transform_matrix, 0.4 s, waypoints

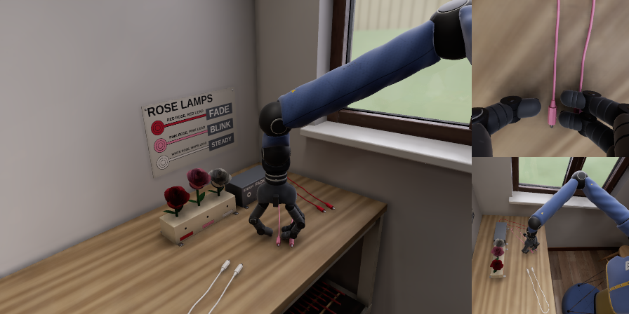R 784 -187 14, -3 1 -100, -59 -81 1, 23, tips 0 -24 159, 15 22 160, -15 22 160. Base. Camera 126 243 583, 84 -40 -37, -45 -89 -6
matrix: 0.810 -0.586 -0.025 0.784 -0.586 -0.810 0.006 -0.187 -0.024 0.010 -1.000 0.014; gripper: 0.023; thumb: 0.000 -0.024 0.159; index: 0.015 0.022 0.160; middle: -0.015 0.022 0.160
base: 0.000 0.000 0.000

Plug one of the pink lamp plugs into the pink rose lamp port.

matrix: 0.810 -0.585 -0.023 0.797 -0.586 -0.811 0.006 -0.167 -0.022 0.009 -1.000 0.000; thumb: 0.000 -0.024 0.158
